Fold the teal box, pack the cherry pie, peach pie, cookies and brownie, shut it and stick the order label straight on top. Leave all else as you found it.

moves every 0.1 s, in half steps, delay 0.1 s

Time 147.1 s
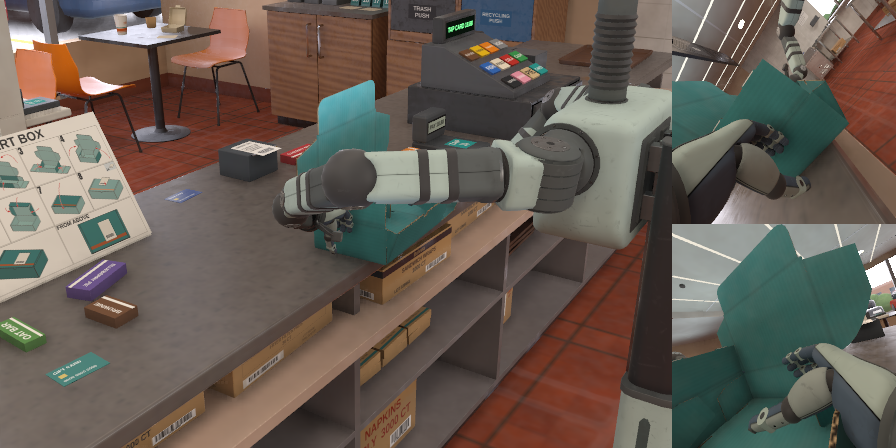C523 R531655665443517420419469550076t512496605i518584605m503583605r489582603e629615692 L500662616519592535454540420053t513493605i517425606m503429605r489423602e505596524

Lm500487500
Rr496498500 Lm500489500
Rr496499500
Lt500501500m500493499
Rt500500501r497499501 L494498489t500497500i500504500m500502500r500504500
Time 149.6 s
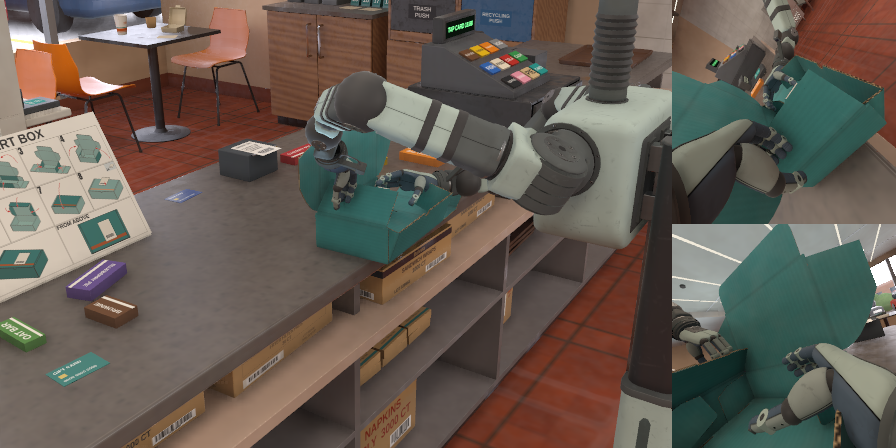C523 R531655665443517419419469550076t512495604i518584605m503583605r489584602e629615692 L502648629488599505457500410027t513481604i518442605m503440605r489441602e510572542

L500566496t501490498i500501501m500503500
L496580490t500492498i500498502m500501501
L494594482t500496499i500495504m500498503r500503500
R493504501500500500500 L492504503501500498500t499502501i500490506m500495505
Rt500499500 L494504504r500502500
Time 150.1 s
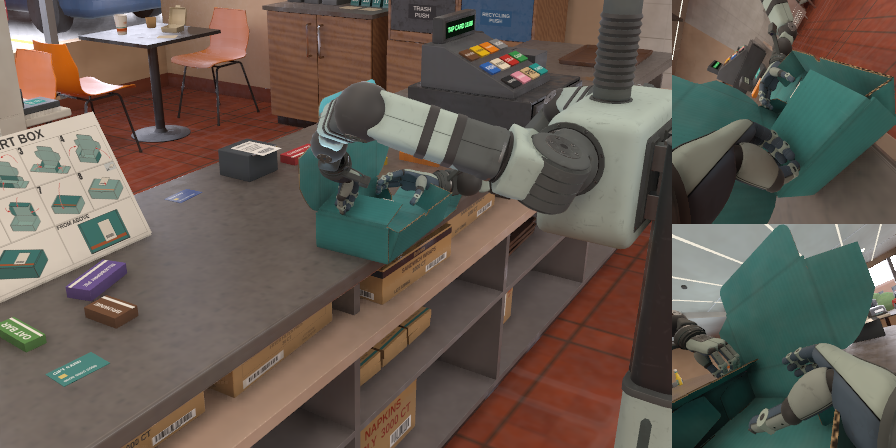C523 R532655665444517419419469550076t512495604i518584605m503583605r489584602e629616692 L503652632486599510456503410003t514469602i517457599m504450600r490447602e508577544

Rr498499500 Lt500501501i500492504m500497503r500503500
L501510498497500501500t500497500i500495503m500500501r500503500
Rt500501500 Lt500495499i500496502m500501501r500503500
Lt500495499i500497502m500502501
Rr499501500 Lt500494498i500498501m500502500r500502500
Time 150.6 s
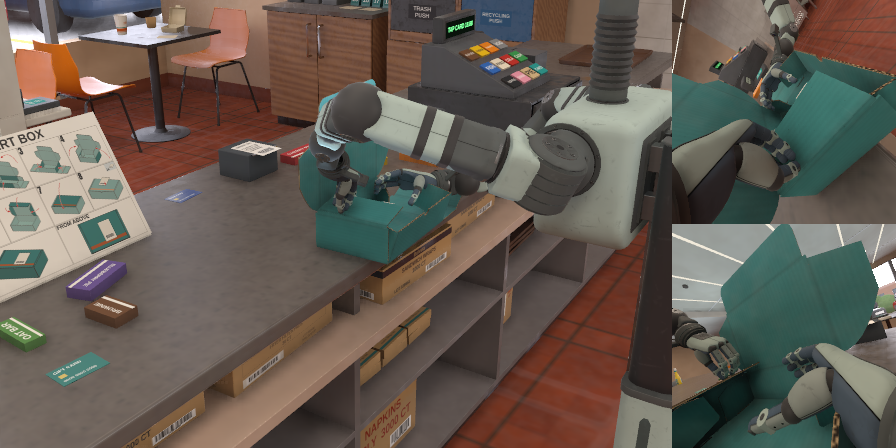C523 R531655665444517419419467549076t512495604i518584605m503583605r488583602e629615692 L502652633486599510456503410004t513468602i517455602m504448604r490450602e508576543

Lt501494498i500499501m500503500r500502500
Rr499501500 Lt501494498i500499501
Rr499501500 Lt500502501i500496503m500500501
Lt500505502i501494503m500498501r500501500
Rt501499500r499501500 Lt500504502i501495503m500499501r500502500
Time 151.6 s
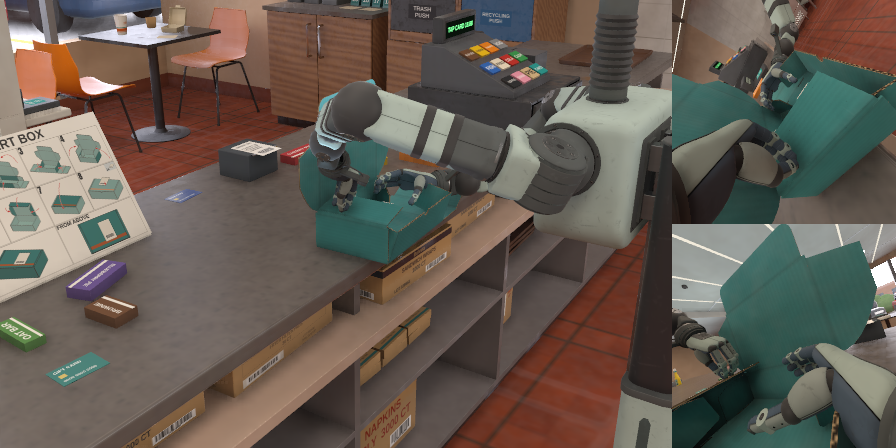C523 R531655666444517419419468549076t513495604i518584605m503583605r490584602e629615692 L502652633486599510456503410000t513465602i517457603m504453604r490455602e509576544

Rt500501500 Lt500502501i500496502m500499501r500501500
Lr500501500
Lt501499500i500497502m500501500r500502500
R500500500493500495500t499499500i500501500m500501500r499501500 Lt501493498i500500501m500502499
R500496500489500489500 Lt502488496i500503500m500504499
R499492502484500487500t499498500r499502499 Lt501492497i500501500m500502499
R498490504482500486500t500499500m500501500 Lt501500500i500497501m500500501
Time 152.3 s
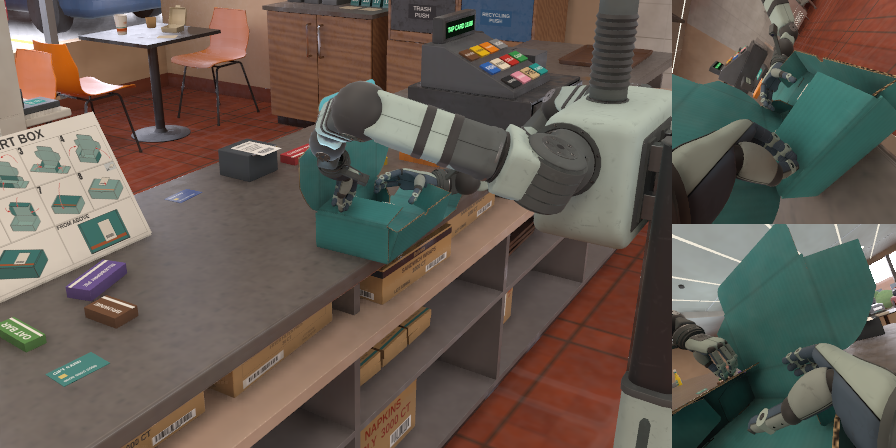C523 R531654666444516419418472550077t513495604i518585605m503584605r490585602e629614693 L502652633487599510456503410000t512465603i517458603m504454604r490457602e509576544

R497488503483500484500t500499500i500501500m500502500r498502500 Lt501500500i500498501m500499501
R497488501483498484500r498502500
R501490503484498487500t500498500i500502500m500502500r498503500
R505490504484496487500r499502500
R508490506486492487500t500498500i500502500m500502500r499503500
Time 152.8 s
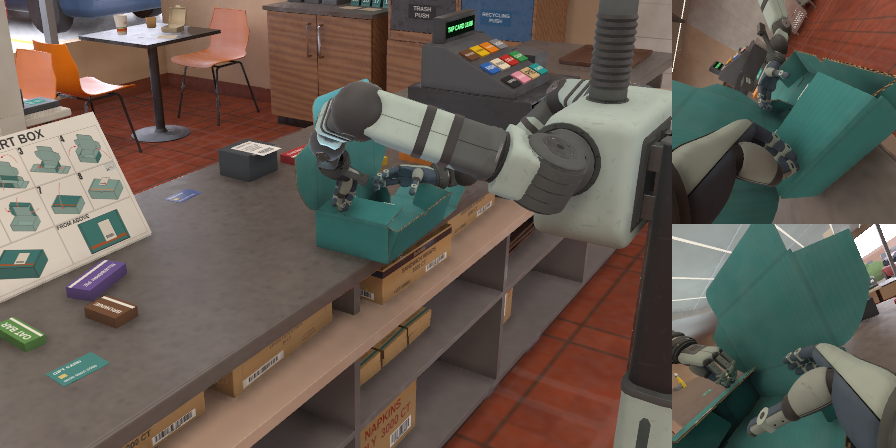C523 R531651667447511416415489552081t512493604i518586605m503586605r489588602e631610694 L502652633487599510456503410000t512466604i517458603m504454605r490458602e509576544

R513492505488488488500m500502500
R517496507493486491500t500498500i500501500m500502500r500502500
R519498510501482492500
R521500513504482495500i500502499m500501500
R521500513503484497500m500501500r500500501
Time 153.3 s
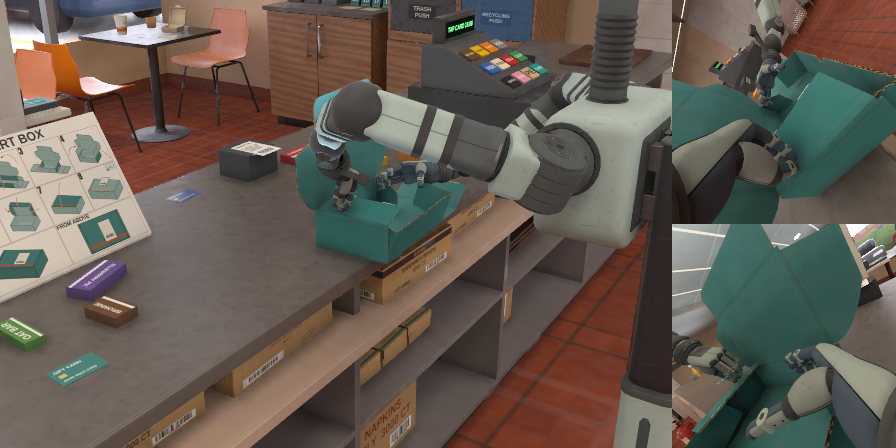C523 R535649669457510410410501543081t512491604i518588605m503589605r489592602e634606694 L502652633487599510456503410000t512466604i517458603m504454605r490458602e509576544

R522502514503486499500r500499501
R523502516504486502500i500501500
R518502514502490501500
Rr499498500
hold
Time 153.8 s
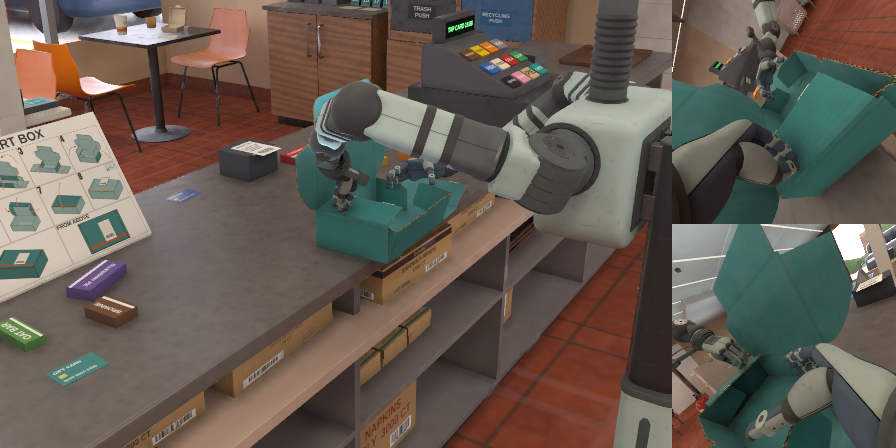C523 R541650673469513406405501532081t512490603i518590604m503589605r490591602e635606695 L502652633487599510456503410000t512466604i517458603m504454605r490458602e509576544

hold
hold
hold
R497500497
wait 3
L495510491497502497500t501499500i500497502m500499500r500499500
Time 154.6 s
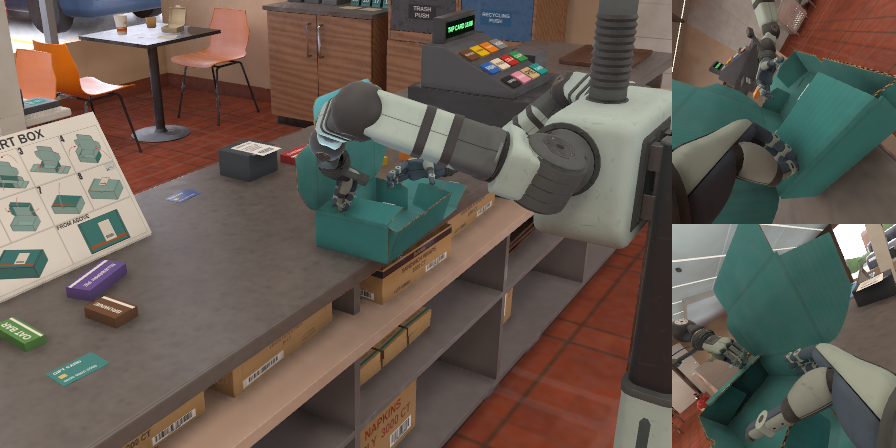C523 R540650673469513406405501531081t512490603i518589604m503589605r489590602e634606694 L502652633487599510456503410000t512466604i517458603m504454605r490458602e509576544

L494508489496502494500t501501500i501495502r500497500
Rr500501500 L493508486494502493500t501506501i501491502m500494500r500492500
L491508485495502491500t501503500i501494501m500498500r500494500
L493508486497502492500t500505500i500490501m500495500r500493500
R501500498500500500500t500501500i500499500m500499499r500499500 L493510486499502491500t500502500m500499500r500497500
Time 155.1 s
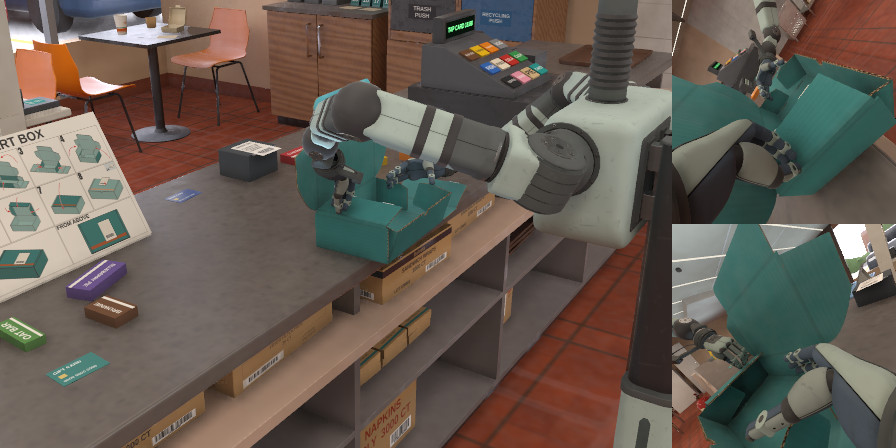C523 R540650673469513406405501531081t512490603i518589604m503589605r490590602e634606694 L501651632492599508455504411005t513470604i518454604m504451605r490451602e509576544

R502504496504500506500 L495510485507502490500t500505500i500488501m500495500r500495500
R503508497508502512500t500503501i500499500m500499500r500498500 L494510484512502488500t500503500i500490502m500498500r500498500
R504510495509502515500i500498501m500498501r499497500 L494512484514502487500t500505500i500488501m500495500r500495500
R503510497508502512500t500504501i500496501m500497501r499499500 L493512486515502485500t500503500i500492501m500497500r500497500
R501508498505502509500t500505501i500495501m500499500r499496500 L494514489517500485500t500506500i501489501m500494500r500494500
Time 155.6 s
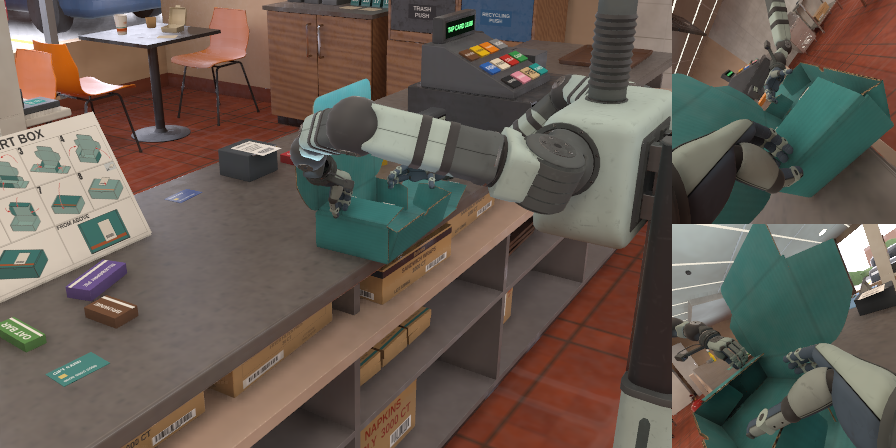C523 R541652673467516407406491532081t512492604i518587605m503587605r491588602e634608694 L500652629502599517454516413019t512476604i517443604m504446605r490445602e507581539

R500506500504502506500t500513502i500491502m500497500r499494500 L498514490520500483500t500503500i501492501m500497500r500497500
R499504502503500503500t501527501i499485502m500493500 L499514493526502480500t500506500i501490501m500494500r500495500
R499504502503500503500t502543496i499476501m500487501r499495500 L498516495531502478500t500507501i501488501m500492501r500494500
R499504502502500505500t502542491i499476499m500486500r499497500 L498518495533502479500t500506500i500491500m500490501
R499504502502500505500t503533485i500478494m500481497r499495500 L499518493532502481500i500497500m500490502
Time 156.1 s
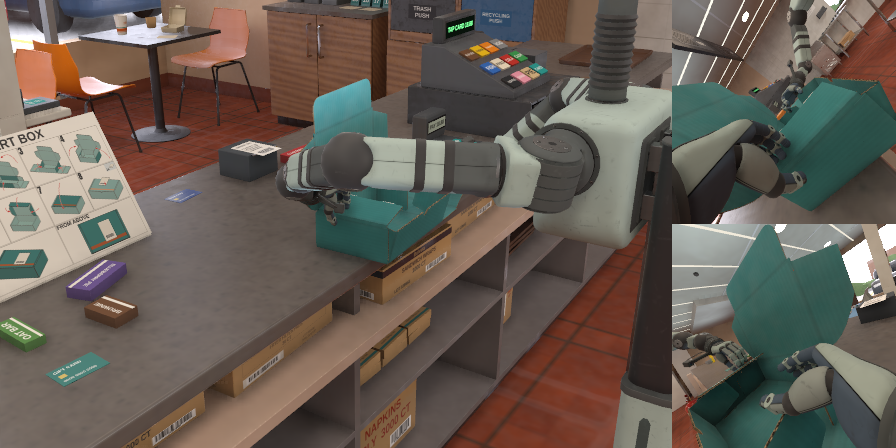C523 R541653673465518408407485532033t514526605i517565607m503577606r491580602e634610694 L500654629519590539459543420035t512483605i518430606m504441603r489438602e505592532

R499504502503500503500t498475501i501509498m500496499r499490500 L500514496521502487500i499505500m499491502
R499504502503500503500t498477506i501504500m500489500r499481500 Li500507500m499493502
R499504502504500506500t498474507i501509501m500497501r499483499 Li500506500
R501506503504500506500t498485501i500504500m500499500r499489498 Lm500497502
R502508501504500506500t497483500i500508500m500507500r498499499 Li500503500m500500501
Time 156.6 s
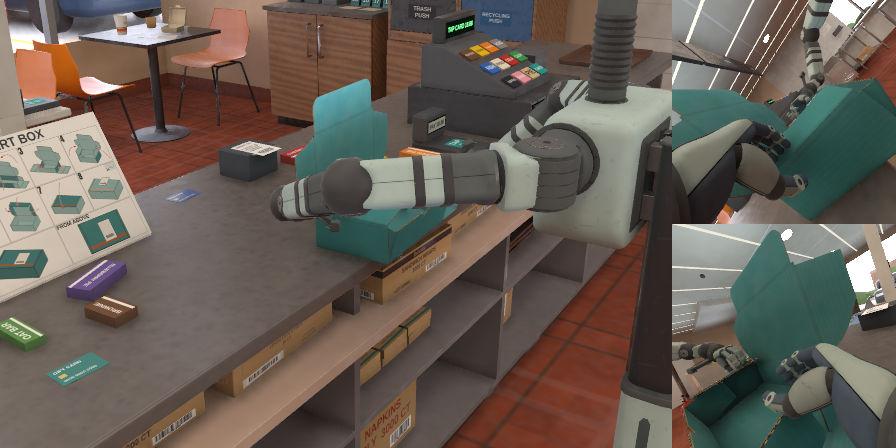C523 R540653674464520409408478532028t515521604i518562605m503562605r490561602e633611694 L500655629526583550462556426041t512485604i518433605m503431606r489436602e504601529

R503508497504500506500t496479499i500510500m500510500r498507500 Li500503500m500504500
Rt495479498i500508500m500508500r499509501 Li499504499m500505499
Rt495484498r499509501 Li499504500m501506499
R503506497r500509500 Lm501506499
Rt497498500i500499500r500507500 Li500503500m501506499
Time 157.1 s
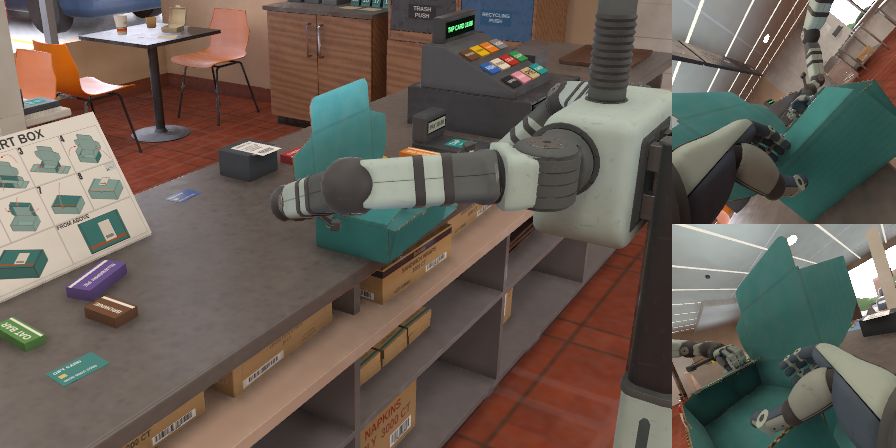C523 R540653674464521409408475531062t513498604i518573605m503573605r489569602e632612694 L500655629526583550462556426039t512485604i517435605m503433606r489436602e504601529

Rt500515501i500493500m500497500r500504500 Lm500506499
Rt501530499i499486499m500493499r500501500
Rt502539494i499481497m500490498
Rt502530493i500488498m500493499 Lm500505499
Rt500509498i500499500m500499500
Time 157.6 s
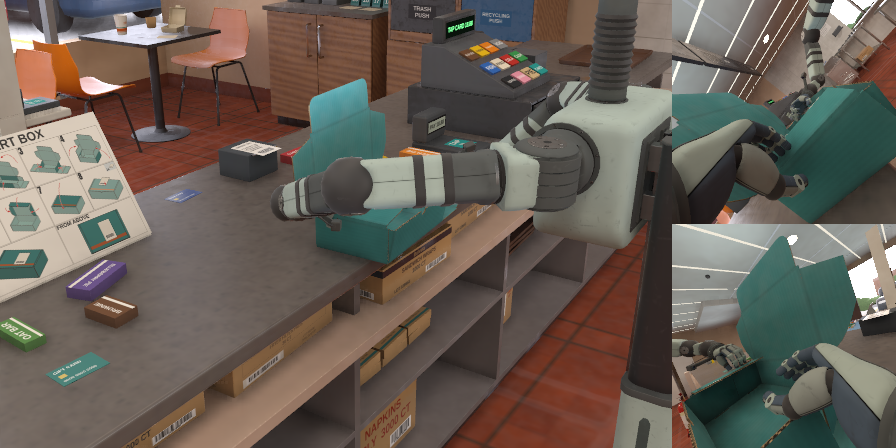C523 R540654674463521409408475531020t514528602i517557604m503565604r490574602e632612693 L500655629526583550462556426037t512485604i517437605m503435605r489436602e504601529

Rt499491503i500507502m500504501
Rt498485504i500509502 L500504496500500500500t500501500i501500500m500504499r500498500
Rt498485503i500508501m500504501 L503500497509500495500i501499500
Ri500502500m500498500r499493501 L508494497520500489500m500503500
Rt498489501i500502500m500498500r499493500 L516496494519500491500i500498500
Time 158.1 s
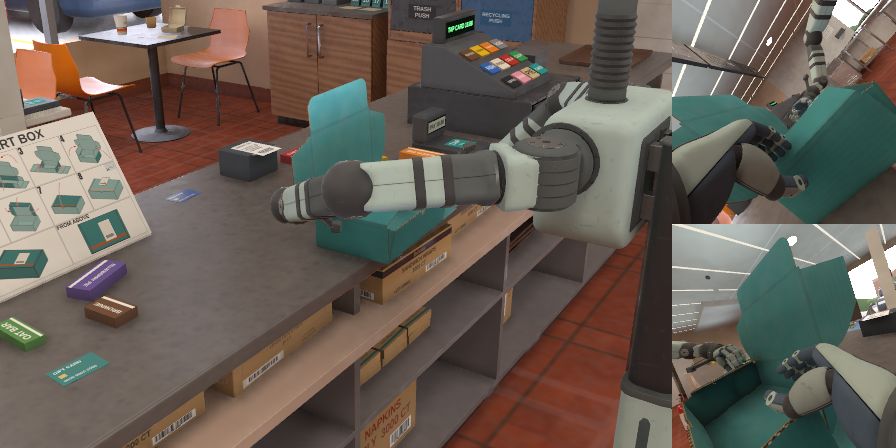C523 R540653674463521409409474531032t514522604i517564605m503568605r490574602e632612693 L500655629528580553464560429037t512486604i518437605m503437604r489434602e504602529

R503504497i501500500m500497500r499492500 L522498490511500494500m501500500
R506506500499498502500t499489500i500504500m500502500r499498500 L519500491m501499500
R506506500500498506500t499493500i500501500m500500501r499498500 L509500493m501498501
R504508500499496508500t498493500i500502500m500501500r499500500 Lm500498501
R504508500501496509500t498500500i500499500m500499500r500498500 Lm500498501
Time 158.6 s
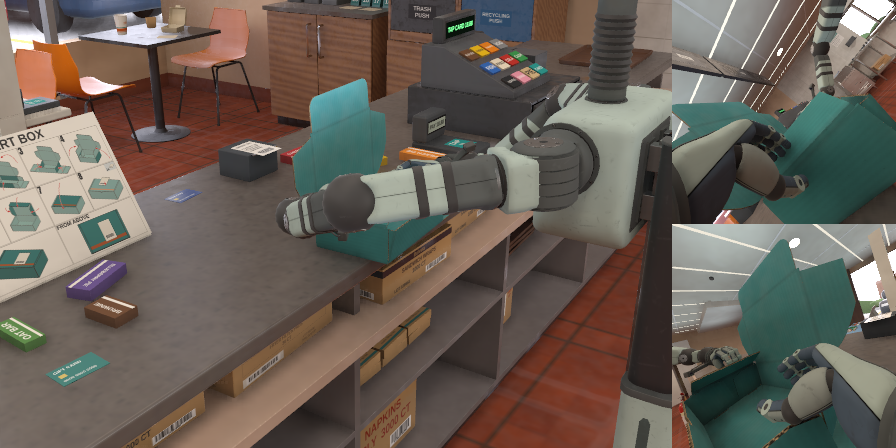C523 R540653675464521409409472529043t514511604i517567605m503567605r489566602e632613693 L504654628531574559466567434038t512486604i518435605m504437605r489434602e505606525

R503506499500496511500t499505500i500498500 Lm500497501
R502504501500496511500t501520497i500490499m500495499r500497500
R502504501500494511500t503533491i500482497m500491498
R504504502502494512500t504540483i500476493m500486497 Lm499497501
R502504501502494512500t503524490i500485496m500490498
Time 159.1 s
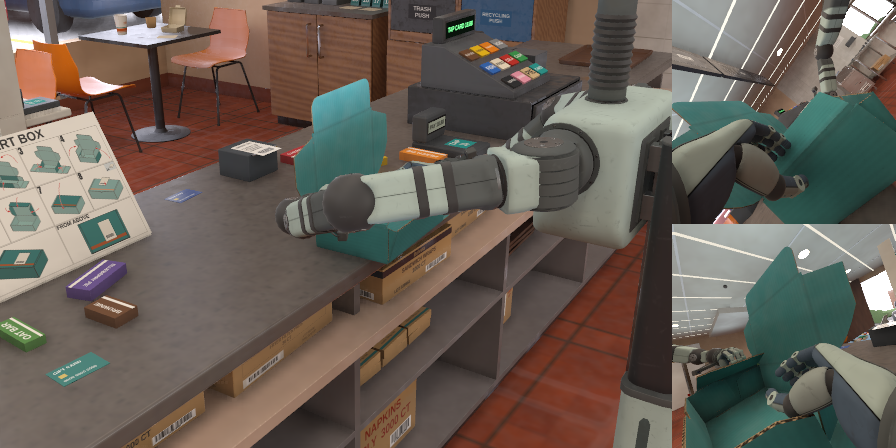C523 R540655676466520408411463525012t514533600i518554604m503560604r490564602e629619691 L504654628531574559466567434039t512486604i518435605m504435605r489434602e505606525

R502504501502494510500t500502500i500498499m500497500
Rt499489505i499503501m500503501 L502500501
R503502499499498502500t499484506i499506502m500506502
Rt499484506i500508502m500505502
Rt499487503i500507501m500504501
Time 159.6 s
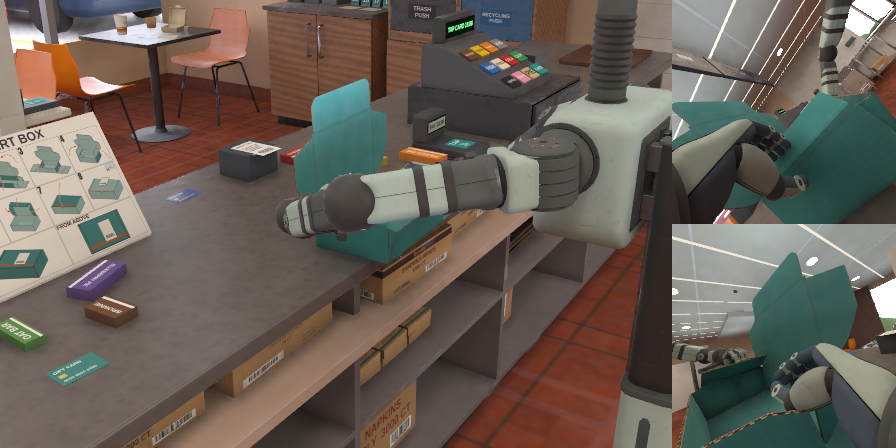C523 R541655676468519407412457521010t514533601i517553604m503557604r490563602e627625689 L504654628531574559466567434039t512486604i518435605m503434606r489434602e505606525

R501500498t499491502i500505501m500503501
R499498497497500497500t499493501i500504500
R497494497495506487500t500495501m500502500
R497492497493510480500t500496501i500502500
R497492497492510477500 Lm501500500
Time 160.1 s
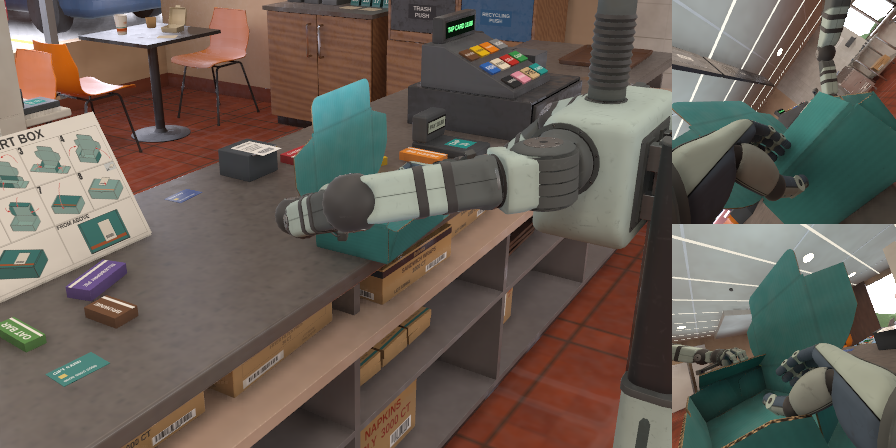C523 R540654676467519408411462524028t513520604i517560604m503561605r490563602e628623690 L504654628531574559466567434039t512486604i518435605m503434606r489434602e505606525

R496492498492510477500t500498500
R496494498495510476500i500501500
R494494498493510475500t500499500
R494492498490508472500t500498500i500502500m500501500r499500500 Lm500501500
R494492498490508472500t500496500i500503500m500503500r499502500
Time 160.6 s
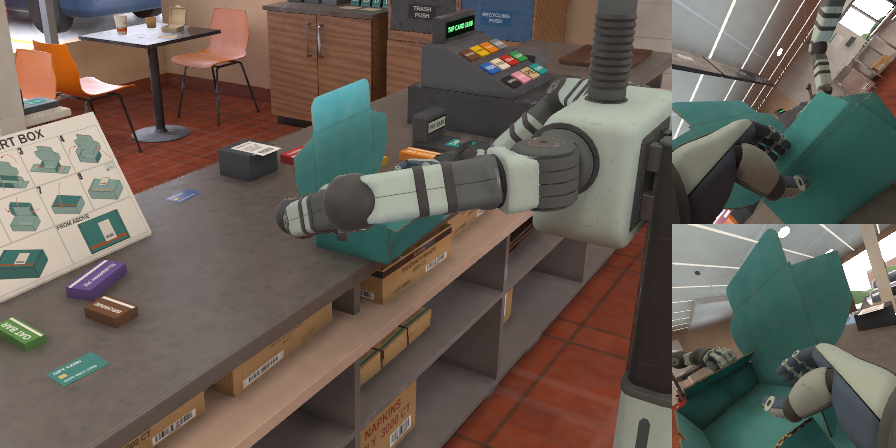C523 R538653675463521410408483534032t513518604i517562605m503562605r490563602e632610694 L504654628531574559466567434040t512486604i518435605m504434605r489434602e505606525

R497494497492506477500t500495500i500504500m500504500r498504500
R500498496497506486500m500503500
R500502494502508496500t500495500i500504500m500504500r498506500
R500504494502510501500t500497500m500502500r499504500
Rt500495500i500505500m500505500r499507500
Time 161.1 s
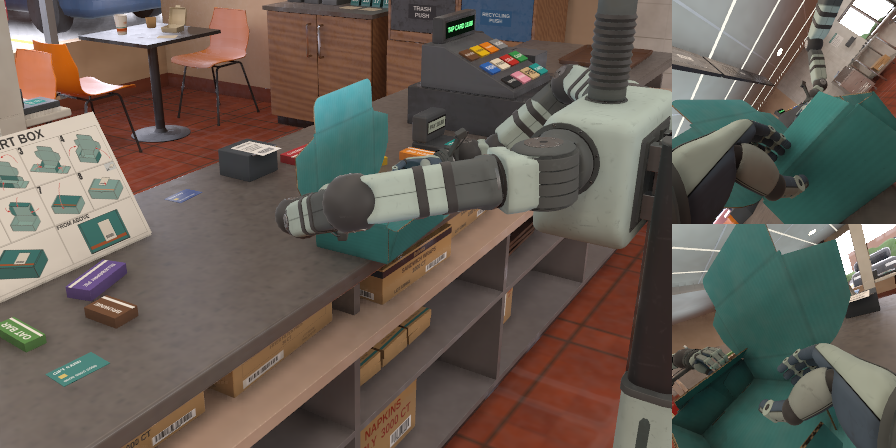C523 R537652675459524412409496541042t512512604i517567605m503567605r489568602e634602695 L504654628531574559466567434039t512486604i518435605m504434605r489434602e505606525

R502502496t500498500i500502500m500502500r499503500 Lm500502500
R502500496497498497500t500495500i500504500m500505500r499506500
R503500497t500498500i500501500m500501500r499503500
R503500497t500495500i500505500m500504500r499506500
R503500497497500497500t500499500i500501500m500501500r499502500
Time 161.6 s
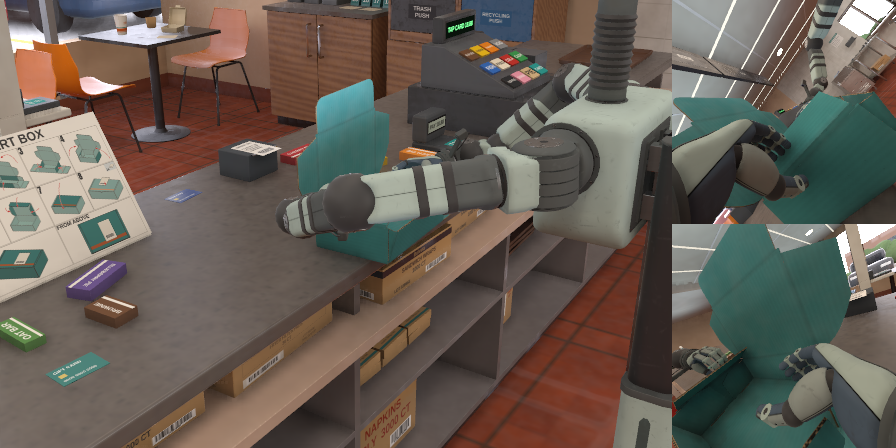C523 R538652674459524412409497542052t512507604i517571605m503571605r489575602e635602695 L504654628531574559466567434039t512486604i518435605m504434605r489434602e505606525

Rt500496500i500504500m500504500r499504499
R503500497t500499500i500501500m500502500r499500500
R502498494496498498500t500495500i500505500m500505500r499504500
Rt500499500i500501500m500501500r499500500 Lm499502499
R502498496497498497500t500496500i500504500m500504500r499503500
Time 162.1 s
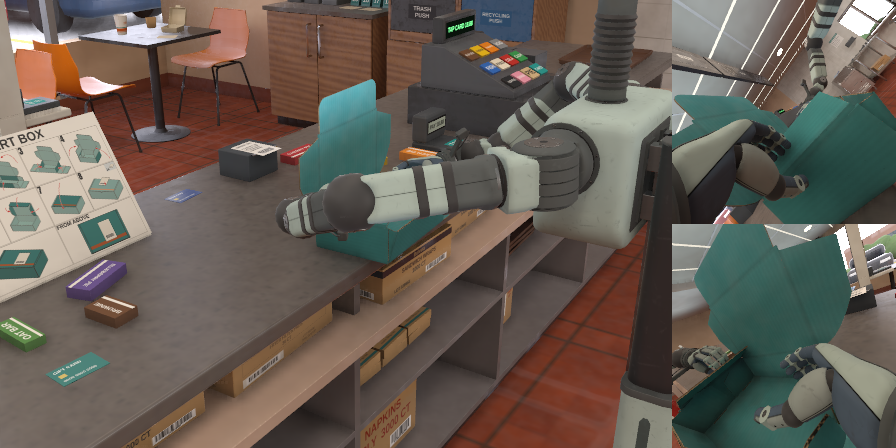C523 R538652673459524412409500542061t512503604i518576605m503576605r489579602e636601695 L504654628531574559466567434039t512486604i518435605m504434605r489434602e505606525

R503498497t500499500i500501500m500501500r499500500
R504498495t500496500i500504500m500504500r499504500 Lm500502500
R504500495496500498500t500499500i500501500m500501500r499500500
Rt500496500i500504500m500504500r500504500
R503500497t501493500i500506500m500506500r500506500
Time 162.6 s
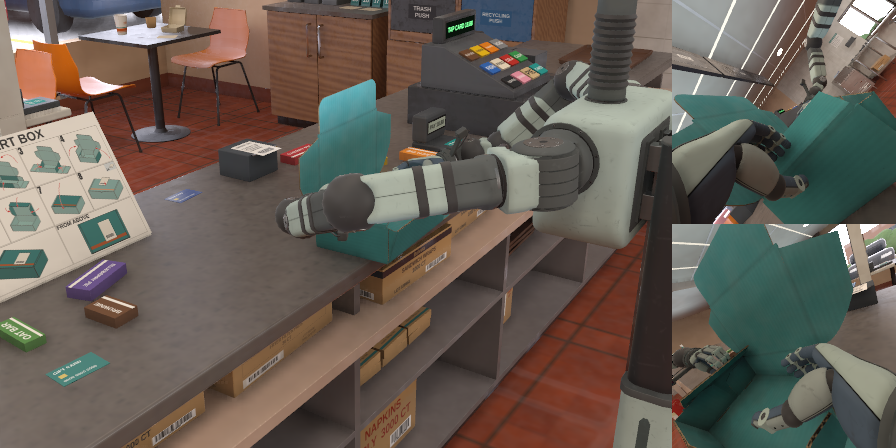C523 R539652673460523411409502541067t512500604i518579605m503579605r489582602e636600695 L504654628531574559466567434039t512486604i518435605m503435605r489434602e505606525

Rt501491499i500509499m500510500r500508500 Lm501501500
Rt500493499i500507499r499507500
Rt500496499r499508499 Lm501500501
hold
hold
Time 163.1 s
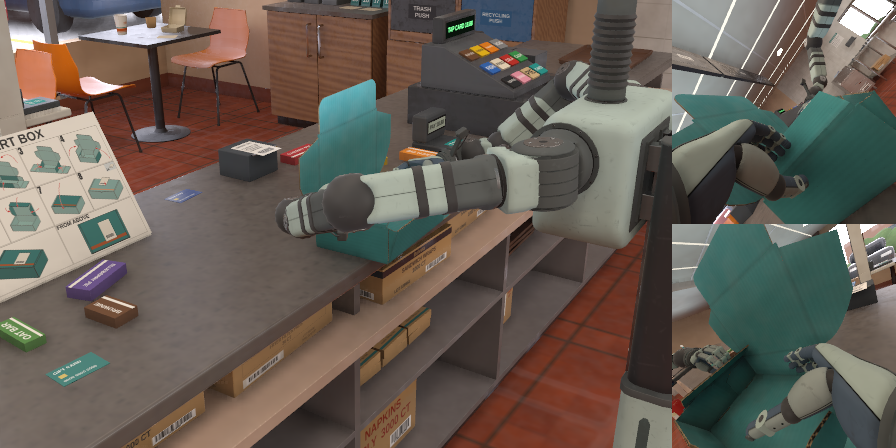C523 R539652672460523411409502541081t512490603i518589604m503589605r489594601e636600695 L503654628531574559466567434039t512486604i518435605m504435605r489434602e505606525

Rr499500500
Rr500498501
hold
Rr500497501
Rr499497501
Rr499497501 Lm500499500
Rr499497500
R503500497503500503500r499497500
R503504497507502509500
R503506497509502515500
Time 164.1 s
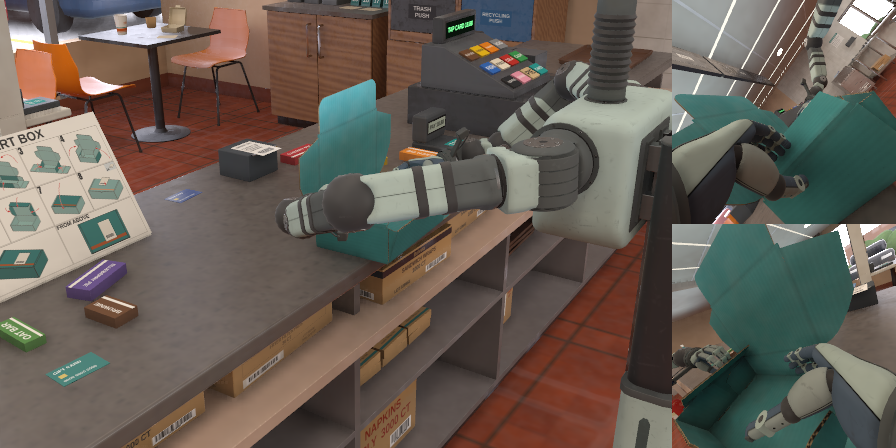C523 R539652672460524412409500541081t513489603i518589604m503589605r489589602e636600695 L503654628531574559466567434039t512486604i518435605m503435605r489434602e505606525

R505506498508502517500
R505506498506500516500
R503506497505500515500
R503504497504500510500r500501500
R503504497503500508500
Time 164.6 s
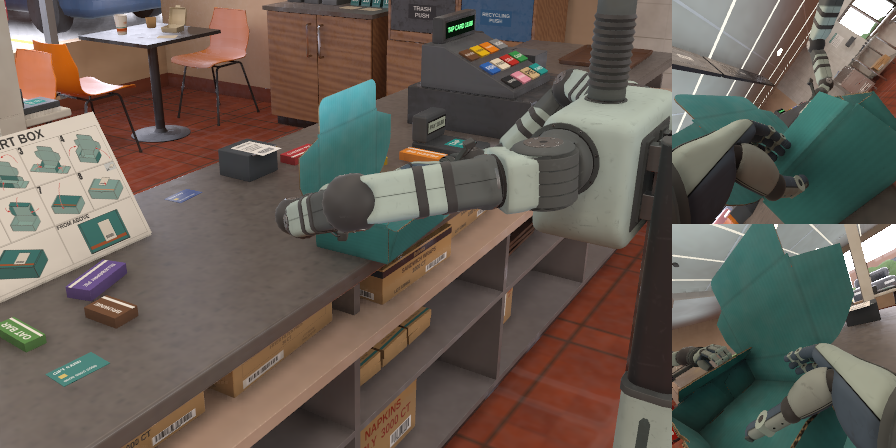C523 R539654672456524414410485542081t513489603i518589604m503589605r489589602e636605695 L504654628531574559466567434039t512486604i518435605m503435605r489434602e505606525

R501502498504502506500r500501500
R498502499502504505500
R496500498502506505500
R496500500502508505500
hold
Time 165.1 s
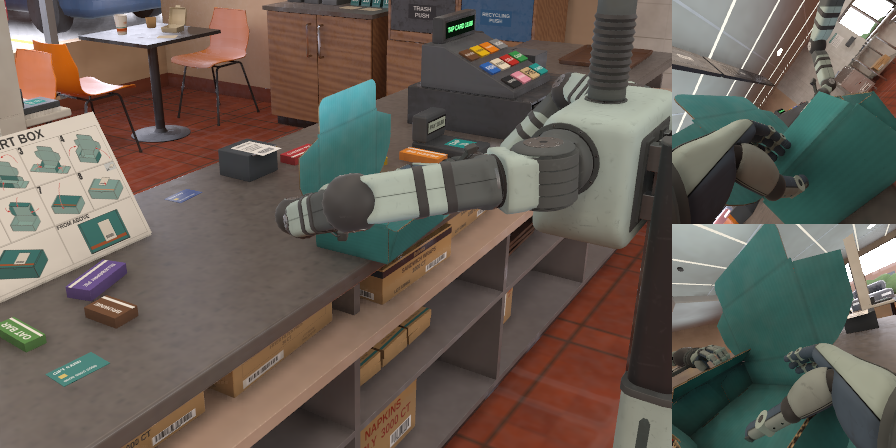C523 R539654672452524416413479544081t513489603i518589604m503589605r490590602e635607694 L504654628531574559466567434039t512486604i518435605m503435605r489434602e505606525

R498498499501502503500
hold
hold
Lm499499501
hold
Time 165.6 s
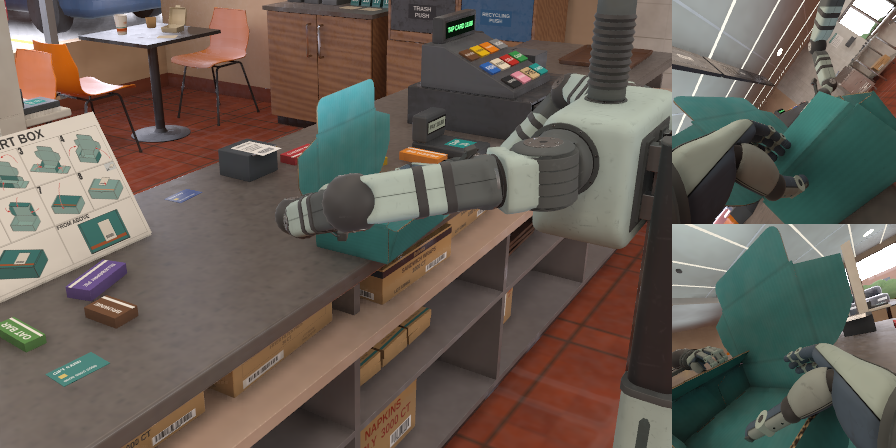C523 R538654672450524417414477545081t513489603i518589604m503589605r489590602e635607694 L504654628531574559466567434039t512486604i518435605m503435605r489434602e505606525

hold
hold
R503500499
R504500500
Lm500499500
Lm501499500
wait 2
R501490503487498490500
R502484505475494481500
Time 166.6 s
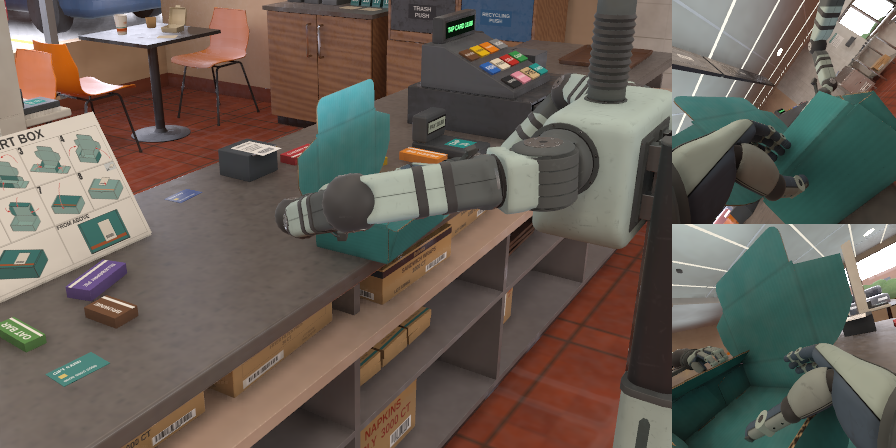C523 R538654672450524417414478545081t513489603i518589604m503589605r489590602e635607694 L503654628531574559466567434040t512486604i518435605m504434605r489434602e505606525

R504484506474488480500 Lm500500501
R507486505478484484500
R508490506485480489500
R511494505490478493500 Lm500501500
R513496505492476499500
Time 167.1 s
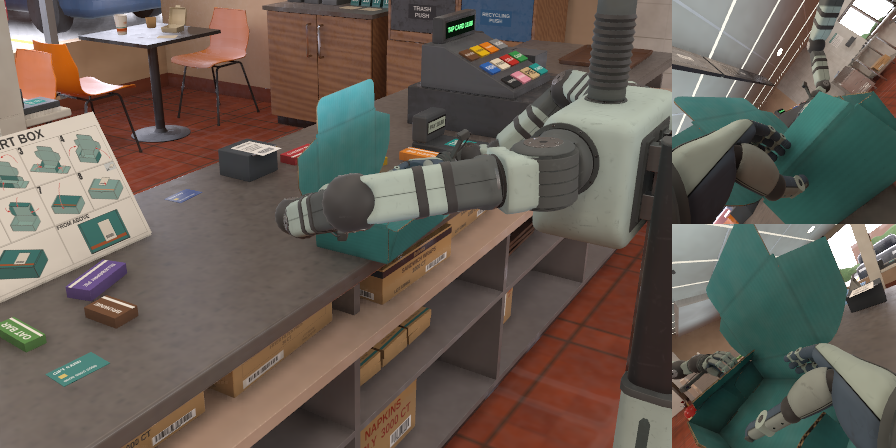C523 R540651674465514407406499535081t513489603i518589604m503589605r489590602e635605695 L503654628531574559466567434039t512486604i518435605m504434606r489434602e505606525

R513498505492474503500
R513500505496472505500
R511500505500474506500r501500500
R510502502502484510500
R507506499505496513500
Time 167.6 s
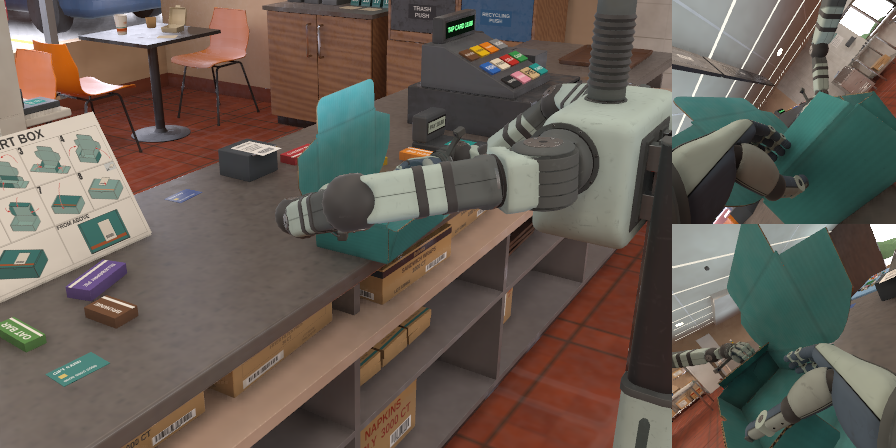C523 R543651675487510401401497513081t513489603i518589604m503589605r490590602e629613693 L504654628531574559466567434039t512486604i518435605m503434606r489434602e505606525

R506504496506500511500r499500500
R504504495505500509500
R503504497503500508500 Lm500501499
R503502497502500505500
R502500496501500503500r499499500
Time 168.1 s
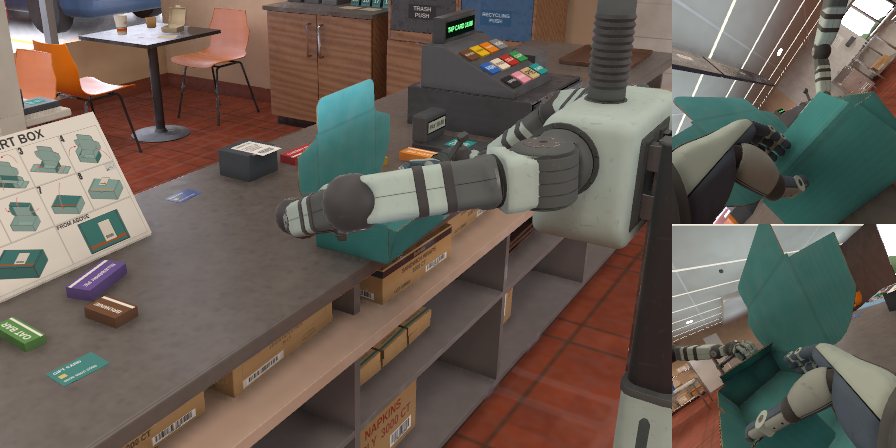C523 R544652675486513402402487512081t513489603i518589604m503589605r490590602e628617692 L504654628531574559466567434039t512486604i518435605m503434605r489434602e505606525

hold
hold
hold
R503500499501502503500t499500500
R501502498502504505500r499501500 Lm500500501
R499502497504504506500t498500500
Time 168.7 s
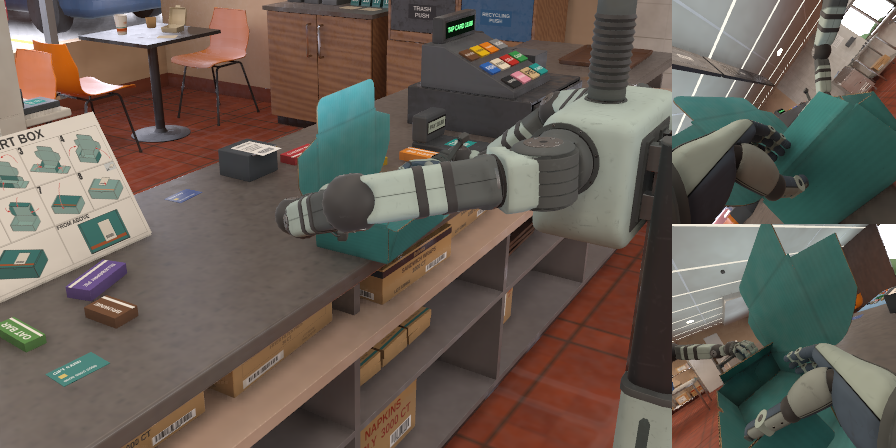C523 R544652675486514402402486512081t514490603i518589604m503589605r490589602e628617692 L504654628531574559466567434039t512486604i518435605m503435605r489434602e505606525

R499502497504504506500
R496502498504506506500
R496502498504506506500t495499499
hold
Rt493499499
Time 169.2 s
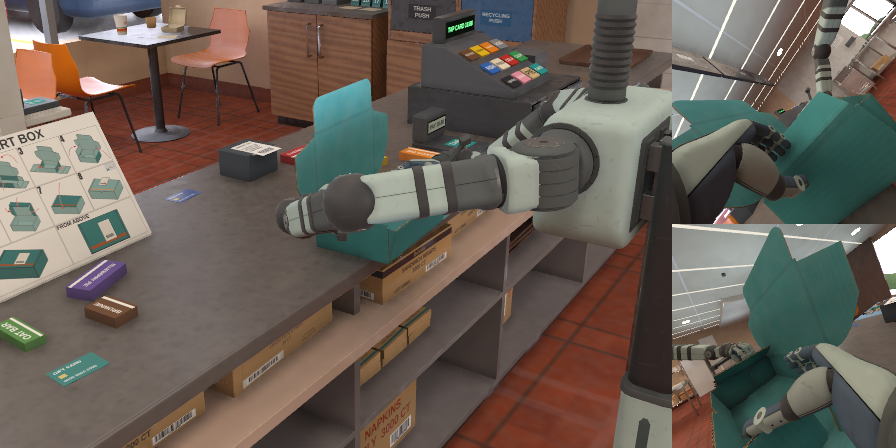C523 R543653675481517403403480516081t516490604i518589604m503589605r489590602e628617692 L504654628531574559466567434039t512486604i518435605m503435605r489434602e505606525

Rt493499499r500500501
Rt492498499
Rt492498499r501500500
Rt491498498
hold
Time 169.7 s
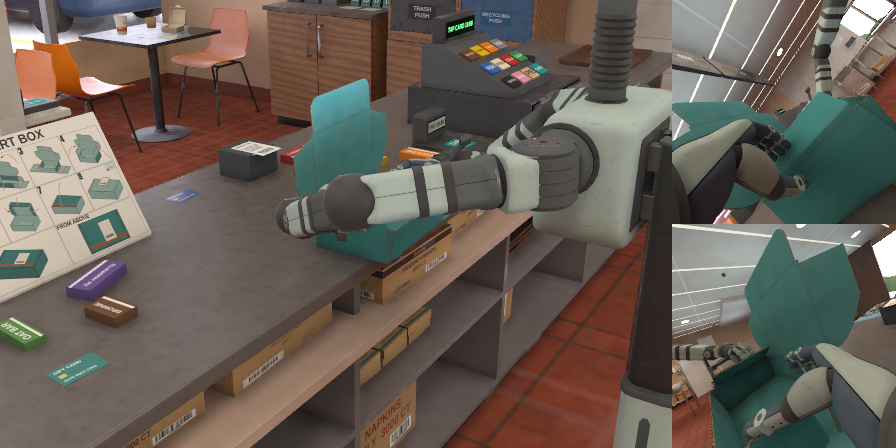C523 R543652675480517404403480516081t515490603i518589604m503589605r490590603e628616692 L504654628531574559466567434039t512486604i518435605m503435605r489434602e505606525

Lm500499500
Rt494499499
hold
Lt500501500i500499500
R501500498499502502500r499499500 L505500498499490491500t500503500i500497500m499497500r500498500
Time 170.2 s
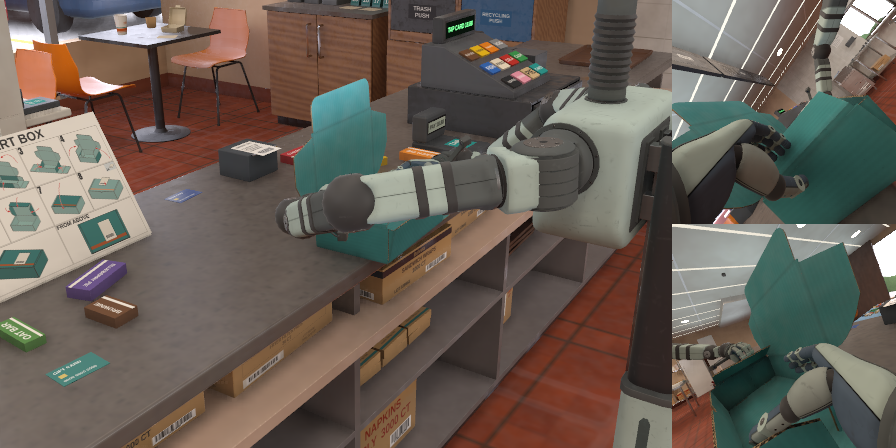C523 R543653675480517404403480516081t507489602i518589604m503589605r490591602e628617692 L504654628531574559466567434039t512486604i518435605m503434605r489434602e505606525

R499500497501502503500t501500500 L509502495499476478500t500501500i500498500m499498500r500499500
R499498497501504503500t505501501 L508502492508474471500t501504500i500496500m500494500r500496500
R499498497501504503500t506501501 L504500491522480474500t501501500i500499500m500497501r500499500
R498500499 L502502490533484479500t500504500i500497500m500494501r500496500e518568484
Rr499501500 L502500490536488481500t500501500i499500500m500497501r500499500e521574491
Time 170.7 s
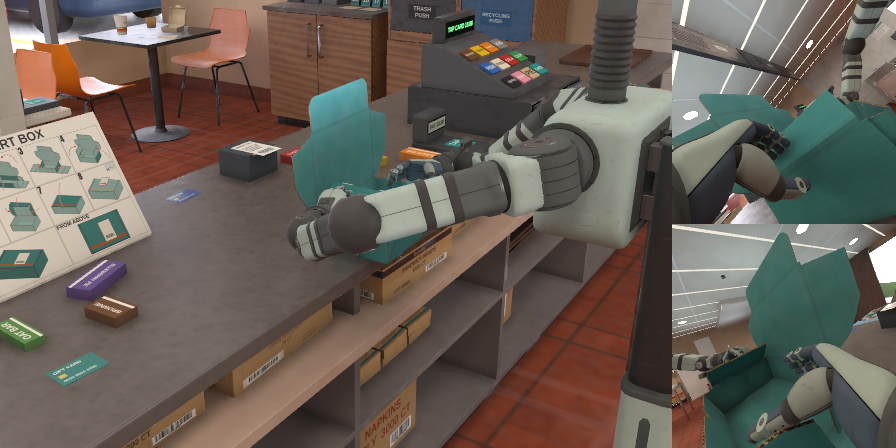C523 R542653675477518404404477519081t511490603i518589604m503589605r490589602e628616692 L505654627534562571491577437046t513489604i518431605m503430605r489431602e507612520

Rt501500500 L501498492533494490500t500504500i500496500m500495500r500496500
L504496495526500500500t500501500i500499500m501500500r500499500
L506496496519504506500t500504500i500496500m501499499r500496500
Rr499500500 L506496496517504507500t500501500i500498500m500502499r500499500
L505494498517506507500t500505500i500494500m500498499r500496500
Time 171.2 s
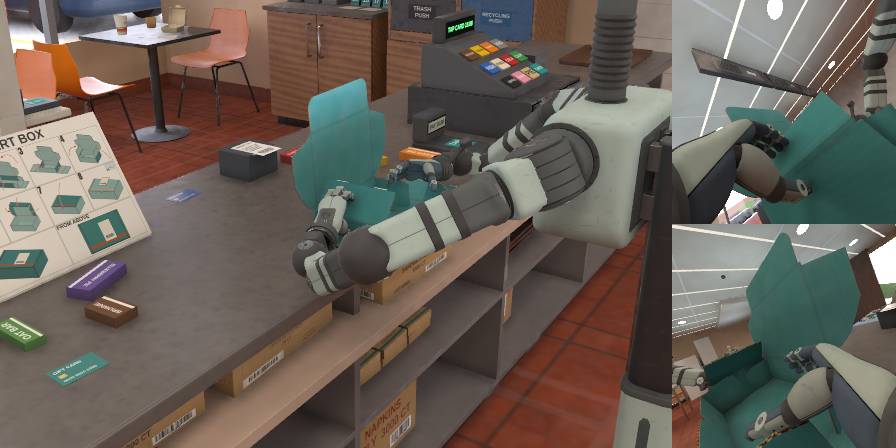C523 R542653675477518404405477519081t513490603i518589604m503589605r490590602e628617692 L505653626534542584496590456054t512493604i518428605m504426605r489427602e511625519

L505494498517506507500t500502500i500499500m500501500r501500500
L506494500508510508500t501505500i500498500m500497500r500497500
Rt500499500 L507496503498516510500t501502500i500501500m500500501r500499500
Rr499499500 L507494505493520512500t501506500i500497500m500496500r500496500
R503500499 L507494505491520511500t501503501i500499500m500499500r500499500
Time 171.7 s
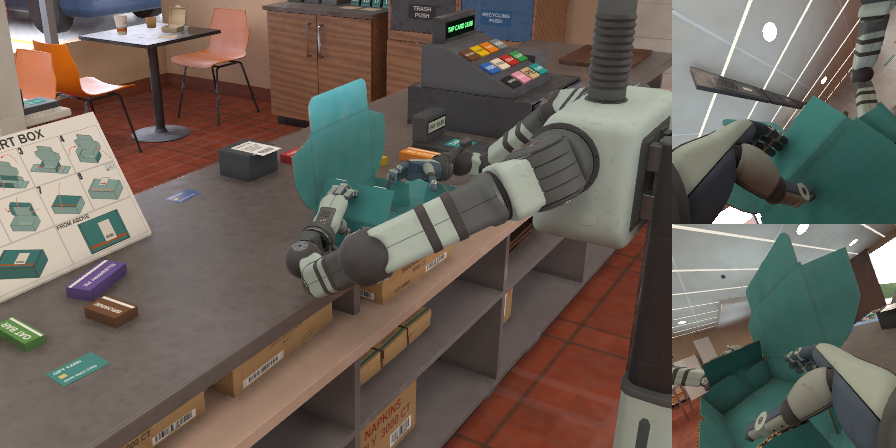C523 R542653675477518404405477519081t513489603i518589604m503589605r489590602e628617692 L506651626540539583485592464061t513498604i518425605m503425605r490424602e511627523

L509496508484514513500t500504500i500497500m500496500r500497500
Rt500501500 L511502511473508517500t500499500i500499500r500499500
L512510512465504522500t500501500i500496500m500493500r500495500
Rr499501500 L513518514459502524500m500496500r500498500
L512524514459500524500t500503500i500496500m500494500r500496500
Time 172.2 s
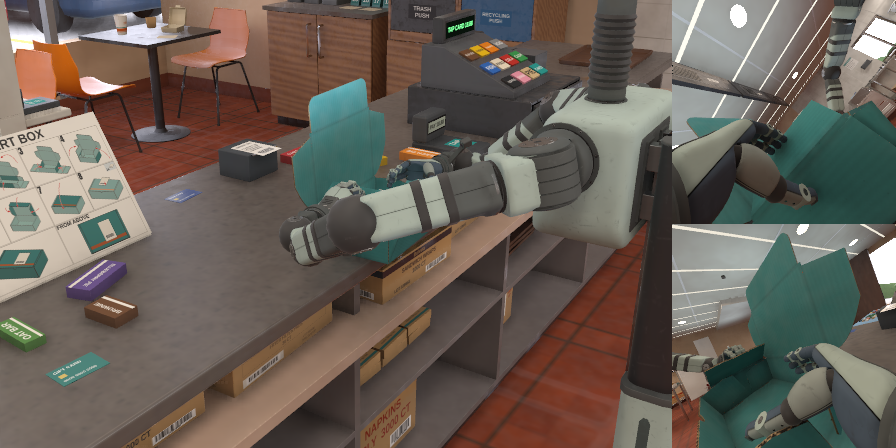C523 R542653675477518404405477519081t513490603i518589604m503589605r489589602e628617692 L508653628540562568468579447070t513502604i518420605m503419605r490420602e506615526

L508526512463500521500t500499500i500501500m500498500r500500499
L507524509465500520500t500498500m500501500r500501500
L508520508469500517500t500489501i500507501m500505500r500504500
L507520505472498514500t500492501i500507501r500505500
L504524502477498512500t500493501e499482519
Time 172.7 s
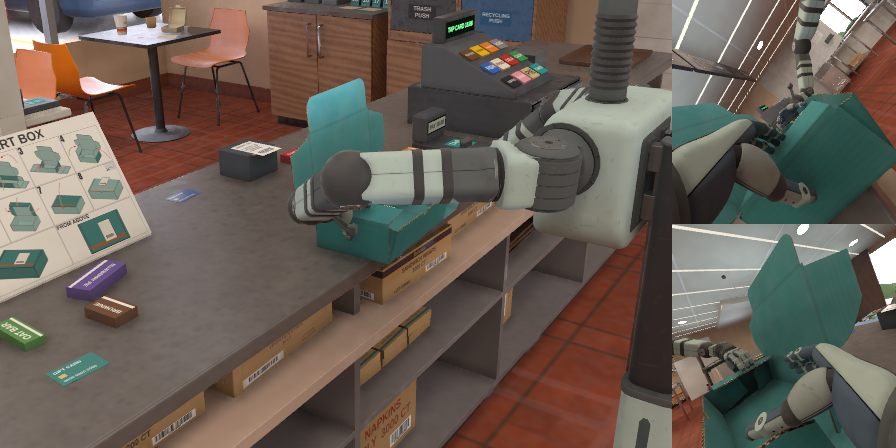C523 R542653675477518404405477519081t513490603i518589604m503589605r489591602e628617692 L510659630527585546457553427068t513498605i517418605m503417605r490421602e504599531

L502514501482500512500t500496500i500506500m500504500r500504500
L501516498483500510500i500505501r500502500
L501518498484500506500
L501520498t499506499i500502500r500499500
Rr500499500 Li500504500m500506501
